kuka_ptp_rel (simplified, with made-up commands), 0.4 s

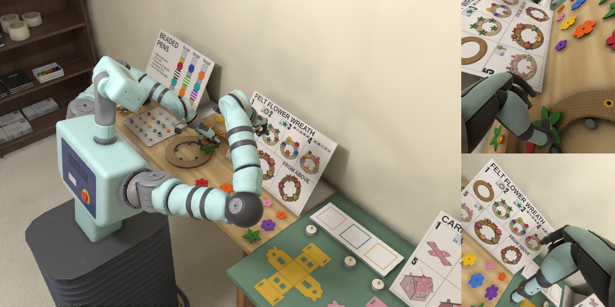R joints 94 97 -38 123 132 -112 90, 436 -281 361, 0 0 -100, 100 0 0, 61, tips 13 -11 103, 13 89 104, 5 37 63. L joints 89 60 -89 110 74 -37 38, 520 77 41, 4 -5 -100, -59 81 -6, 27, tips 12 -12 90, 13 -66 91, 5 -36 62. Torso joints 174. Base. Camera -309 -1053 1253, 48 57 -66, 77 -64 0

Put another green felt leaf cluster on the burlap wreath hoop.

R: PTP_REL {A1 0.04, A2 -0.02, A3 -0.01, A4 0.01, A5 0.02, A6 -0.04, A7 0.05}
L: PTP_REL {A1 -0.89, A2 -9.90, A3 3.83, A4 7.62, A5 -11.92, A6 -16.28, A7 26.51}
L: GRIP(27.1)
L: SET_thumb({thumb_x 1.0, thumb_y -0.3, thumb_z 0.2})
